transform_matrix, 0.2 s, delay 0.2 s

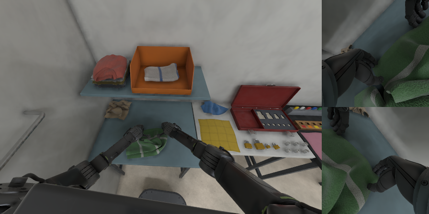R 541 34 797, 0 0 -100, 93 36 0, 36, tips 12 15 104, 18 64 106, 3 64 105, -11 64 102, -24 66 92. L 504 195 795, 0 0 -100, -99 -15 0, 36, tips 12 -15 104, 18 -64 105, 3 -63 105, -11 -64 102, -23 -66 92. Base. Head 7 50. Camera 129 10 1575, 63 8 -77, 12 -99 0
right matrix: -0.358 0.934 -0.002 0.541 0.934 0.358 0.002 0.034 0.002 -0.002 -1.000 0.797; gripper: 0.036; thumb: 0.012 0.015 0.104; index: 0.018 0.064 0.106; middle: 0.003 0.064 0.105; ring: -0.011 0.064 0.102; little: -0.024 0.066 0.092
left matrix: 0.150 -0.989 -0.002 0.504 -0.989 -0.150 -0.002 0.195 0.002 0.003 -1.000 0.795; gripper: 0.036; thumb: 0.012 -0.015 0.104; index: 0.018 -0.064 0.105; middle: 0.003 -0.063 0.105; ring: -0.011 -0.064 0.102; little: -0.023 -0.066 0.092
base: 0.000 0.000 0.000
head: 0.122 0.880

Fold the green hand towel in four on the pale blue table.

right matrix: -0.358 0.934 -0.001 0.540 0.934 0.358 0.002 0.033 0.002 0.000 -1.000 0.794; gripper: 0.038; thumb: 0.013 0.015 0.104; index: 0.018 0.063 0.106; middle: 0.003 0.063 0.105; ring: -0.011 0.063 0.102; little: -0.023 0.065 0.092
left matrix: 0.150 -0.989 -0.003 0.504 -0.989 -0.150 -0.002 0.195 0.002 0.004 -1.000 0.791; thumb: 0.013 -0.015 0.105; index: 0.018 -0.063 0.105; middle: 0.003 -0.064 0.105; ring: -0.011 -0.063 0.102; little: -0.023 -0.065 0.092
head: 0.123 0.879
